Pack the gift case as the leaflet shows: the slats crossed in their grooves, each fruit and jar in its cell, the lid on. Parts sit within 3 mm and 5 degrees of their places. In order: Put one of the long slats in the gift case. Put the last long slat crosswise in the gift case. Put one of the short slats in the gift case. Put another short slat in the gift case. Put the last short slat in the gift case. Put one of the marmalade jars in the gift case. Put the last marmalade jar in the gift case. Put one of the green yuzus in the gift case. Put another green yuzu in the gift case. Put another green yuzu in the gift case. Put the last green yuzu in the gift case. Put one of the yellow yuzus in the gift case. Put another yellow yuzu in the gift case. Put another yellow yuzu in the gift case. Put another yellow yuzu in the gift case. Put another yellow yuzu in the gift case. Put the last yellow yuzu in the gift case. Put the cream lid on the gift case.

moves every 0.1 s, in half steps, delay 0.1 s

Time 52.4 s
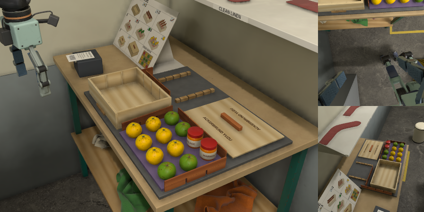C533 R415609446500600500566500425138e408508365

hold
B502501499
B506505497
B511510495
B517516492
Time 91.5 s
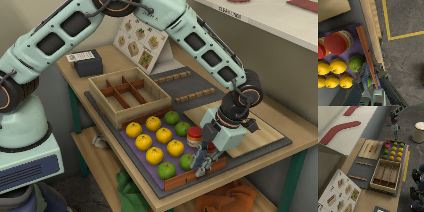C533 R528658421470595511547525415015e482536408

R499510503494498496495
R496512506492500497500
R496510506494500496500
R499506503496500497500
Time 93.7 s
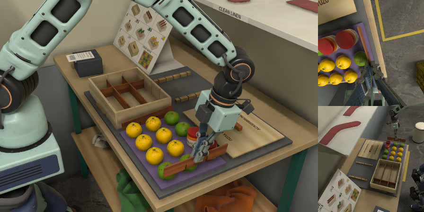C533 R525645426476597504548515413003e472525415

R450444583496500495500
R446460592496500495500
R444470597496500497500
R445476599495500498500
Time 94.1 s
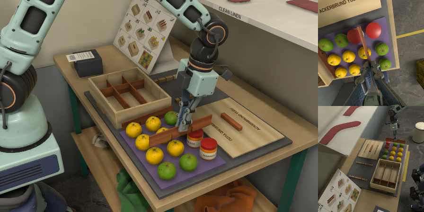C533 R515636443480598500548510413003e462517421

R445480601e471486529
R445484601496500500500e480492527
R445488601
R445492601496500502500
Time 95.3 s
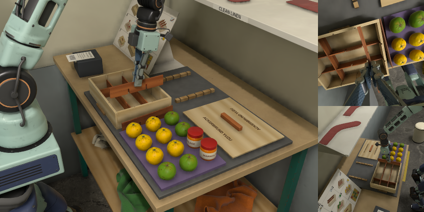C533 R480638507482598490549500413003e456520450

R493520512
hold
hold
hold
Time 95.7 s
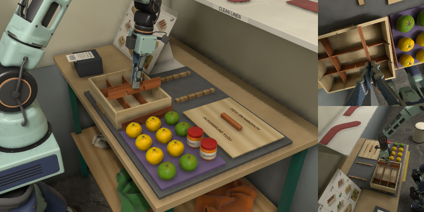C533 R478642510483598490549500413003e457522454

R498502501499502498500
R499506503501504497500
R498508501503502496500
R497508499502500495500
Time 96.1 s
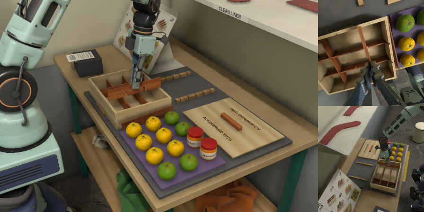C533 R478642510484598491547499412003e456522454

R499504498
R503502496502498499500
R506504493
R504504494500498500500
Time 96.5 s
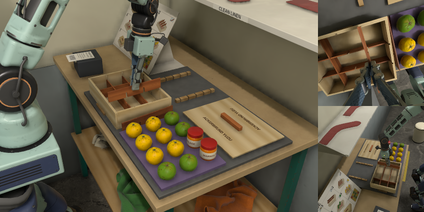C533 R478643509485599492548500412003e456521454

R499504498
R496506500496500502500
R496506500497502504500
R496506502497502504500
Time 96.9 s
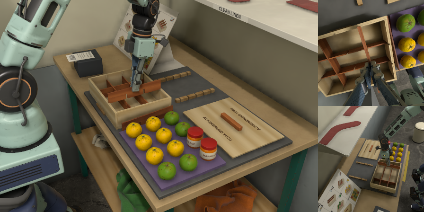C533 R478644509484598491547499412003e456522454

R496504502499500503500
R495504503499496503500
R495506503499494503500
R495506503
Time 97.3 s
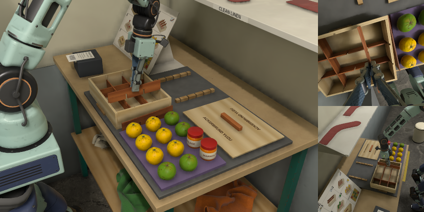C533 R478645509484598490549499413003e457523455

R499508503499498503500
R503508501499500503500
R503506501499502503500
hold
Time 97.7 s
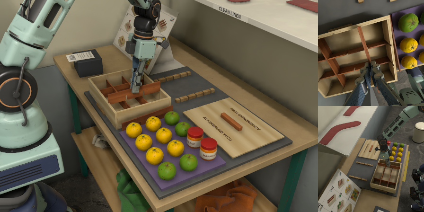C533 R478646510482598489548499412003e458524456

hold
R500502500501500502500
R501504502499502503500
R500514500
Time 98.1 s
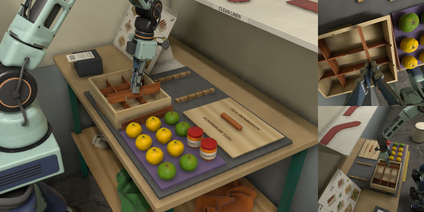C533 R478647510481598489548499412003e459525456

R500526500
R500532500
R500536500
R500536500
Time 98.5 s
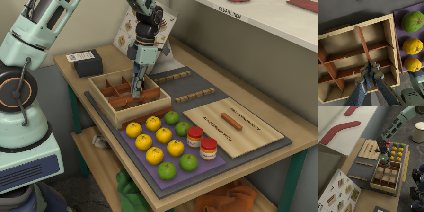C533 R478653510481597489547499412003e461528459

R500532500
R500526500
R500518500
R500510500
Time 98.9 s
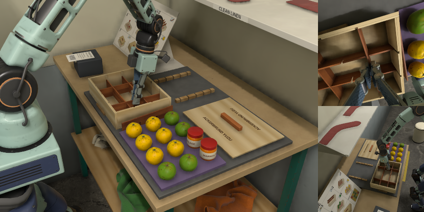C533 R478659510481597489547499412003e463531461

R500504500500500500510
R500502500501500502509
hold
hold
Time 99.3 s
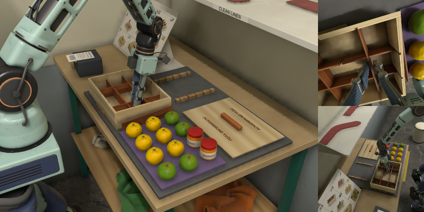C533 R478660510481597489548500412015e464531461

hold
hold
R500482500
R501462497
R500448487505498497500
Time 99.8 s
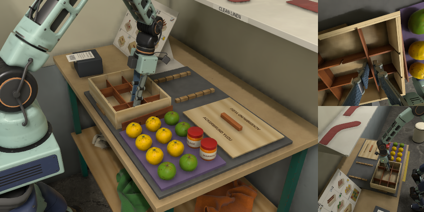C533 R478658510480597489547500412015e463530460

R502448471512498497495
R505452440519496493500
R509462414521494493500
R506478404523494493500
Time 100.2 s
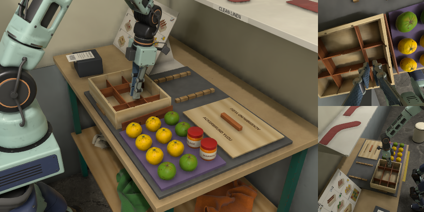C533 R479646500485599499550507414010e454516443

R506496409523494493500
R504514434517496494500
R504522465512496497500
R503516488
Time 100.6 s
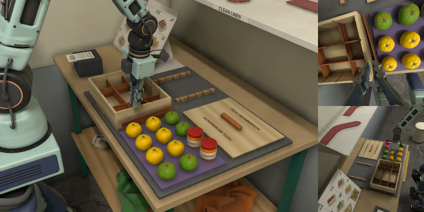C533 R480646484489598514553517417010e449511432

hold
hold
R498512501500500500500
R500524500
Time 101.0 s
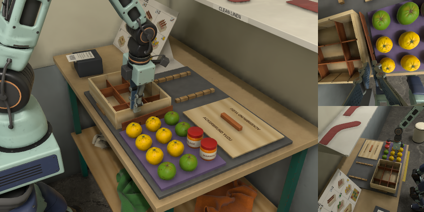C533 R480648482489598516554519418010e450512430

R500528500
R500528500
R498526501
R500524500
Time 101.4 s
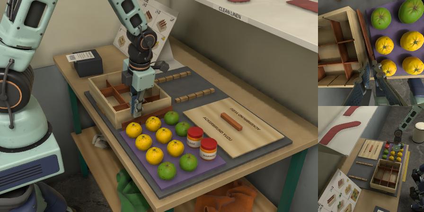C533 R480654482489598516554519418010e455514432

R500520500
R500518500
R501514497
R503510496
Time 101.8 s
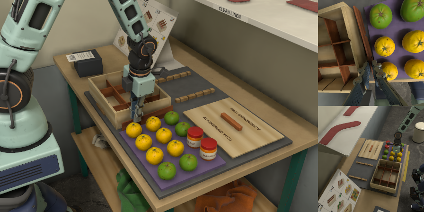C533 R480659482489598516554519418010e459517434

R501508497499500498500
R502506499496500497500
R500506500496500497500
R500506500496500497500
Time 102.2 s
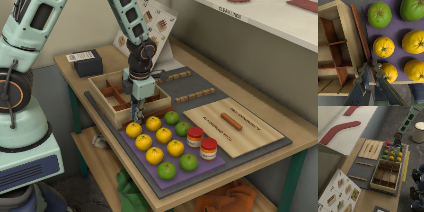C533 R480660482490598515554517418010e459517436

hold
hold
hold
R500500500500500500490
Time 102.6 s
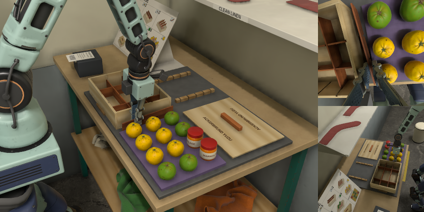C533 R480661482491599513554516418010e459517437

hold
hold
hold
hold
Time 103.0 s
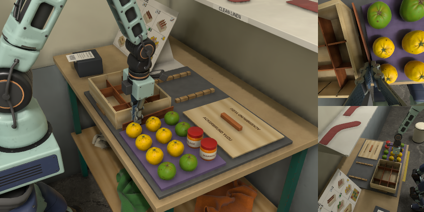C533 R480661482491599513554516418003e459517437

hold
hold
hold
R500484500497500499500
R500464500496500497500
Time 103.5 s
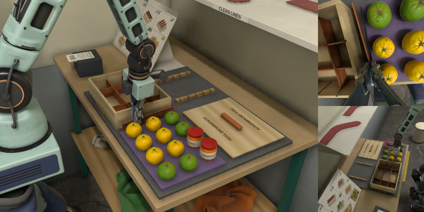C533 R480660482492599513554515417003e458516436

R500442500491502491500
R496428502484504485500
R488428517482504484500
R477436535485504487500
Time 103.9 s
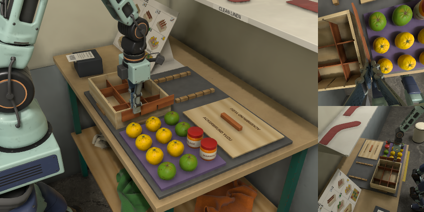C533 R479646483501600504553503415003e442509437

R463450559489504494500
R451462580492504502500e493504523
R446478593498504505500
R443490595502504508500
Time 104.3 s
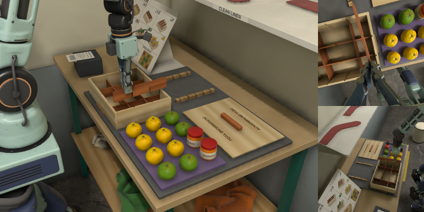C533 R470637499502600497550496414003e438510442

R443502591503504507500
R450514583504504503500
R466522560504502500500
R482524533
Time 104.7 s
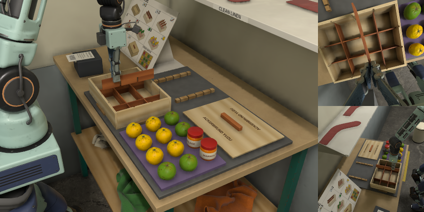C533 R459639517500600498548499412003e440514452

R492516511
hold
hold
R502500499
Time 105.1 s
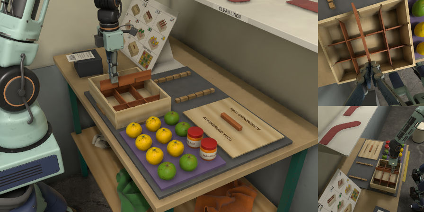C533 R458641518500600500548500413003e441515454

hold
hold
R502506499498502501500
R504510498497502504500
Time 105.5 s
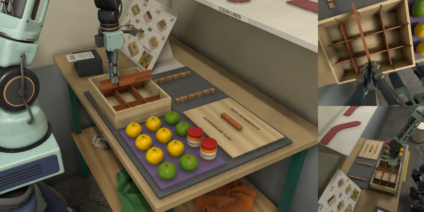C533 R458641518500600500548500412003e441515454

R504510500497502504500
R504506500497500504500
R501504502
R497504504
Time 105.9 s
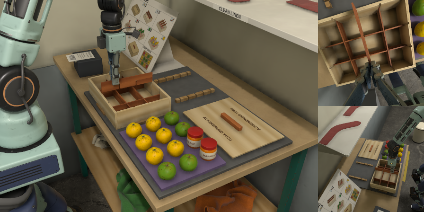C533 R459643518498600498548499412003e443516456

R496506506499498503500
hold
R501506502500500500500
R504506503503502496500
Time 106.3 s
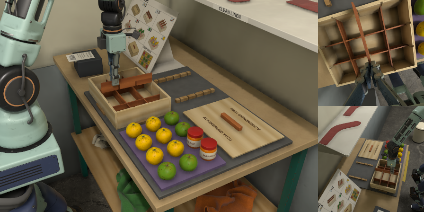C533 R459644519497600497548499412003e443517457

R504508503
R504508500503500496500
R506510499
R507510497503496496500
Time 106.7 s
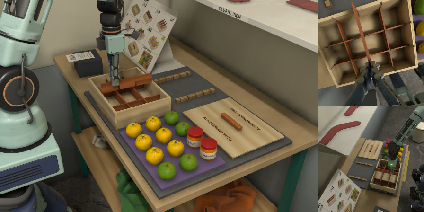C533 R459644519498600498547499412003e443517457

R509510496
R509512496501496497500
R506512495
R503514496498498496500
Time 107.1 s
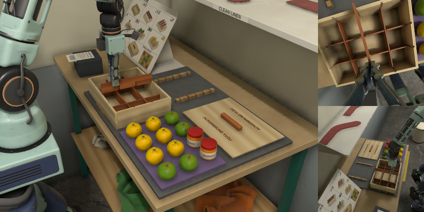C533 R459644518498600500548501412003e443516456

R501516497
R499520498498500496500
hold
hold
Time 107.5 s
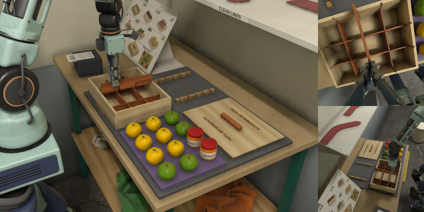C533 R459645518500600500548500412003e442516456

hold
R503506496
R505496497499498498500
R506498499
R504502503502500495500
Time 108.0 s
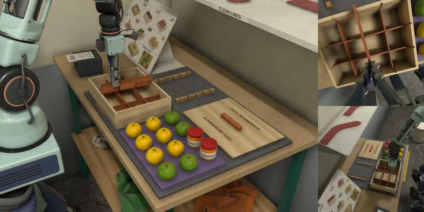C533 R459645518500600499549499413003e442516456

R502506504502502495500
R501504506501504497500
R502506508502506499500
R502506508
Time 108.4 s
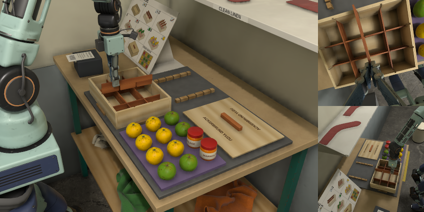C533 R459645519502600499547498412003e441516457

R500504504
R498506501502502499500
R498508501502500499500
R498508501
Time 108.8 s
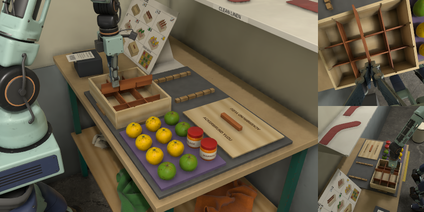C533 R459646518503600500547498412003e441516457

R498506501
hold
hold
R496504497505500496500
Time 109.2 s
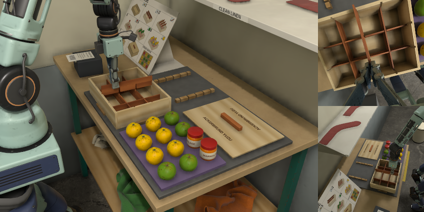C533 R459647518503600500547498412003e441516457

R496508495508500494500
R496516497
R497526499
R497534499
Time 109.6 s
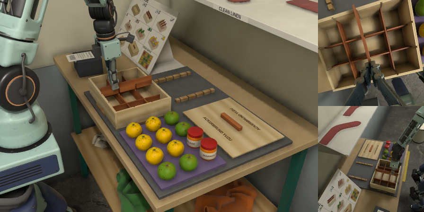C533 R458648518506600504547501412003e439515457

R499536498
R499534498
R499532498
R500526500
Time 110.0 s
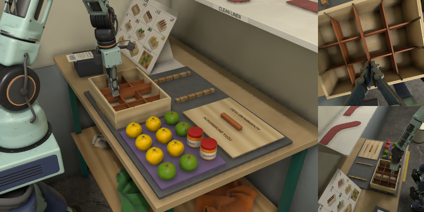C533 R458656518506600504547500412003e441519461

R500520500
R500510500
R500504500500500500510
R500504500500500500509
